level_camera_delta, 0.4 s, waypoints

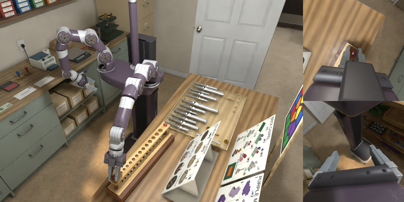R -445 996 1402, 69 68 25, 34 0 -94, 94. L -187 978 609, -12 89 -44, -97 0 26, 23. Base. Camera 1147, 0 63 77, 100 0 0

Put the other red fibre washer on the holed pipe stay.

R500500500 L500511501501500500521 B500500500
